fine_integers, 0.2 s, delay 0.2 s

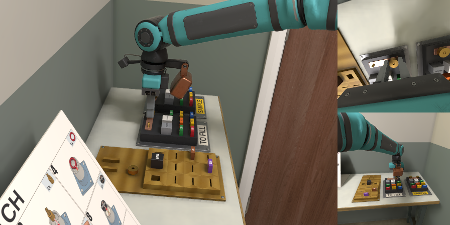R 481 -448 53, 0 0 -100, -31 -95 0, 25. Camera 710 424 521, -27 -84 -46, -96 27 7
48117,-44785,5293,30998,-4901,25,2453

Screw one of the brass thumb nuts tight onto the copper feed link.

48061,-44776,5170,30219,-8480,-18,3834
